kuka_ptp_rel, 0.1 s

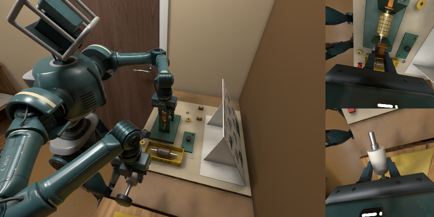R joints 87 68 -78 122 -85 99 -30, 375 -280 176, 0 0 -100, 100 -10 0, 39. L joints 90 26 -85 103 -89 95 -18, 422 58 155, 0 1 -100, 99 -10 0, 23. Torso joints 442. Base. Camera 512 -564 715, -12 77 -63, 99 17 2

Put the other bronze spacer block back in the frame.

R: GRIP(30.9)
L: PTP_REL {A1 -1.34, A2 0.05, A3 -0.96, A4 0.07, A5 -1.53, A6 -1.22, A7 -0.02}
L: GRIP(15.2)
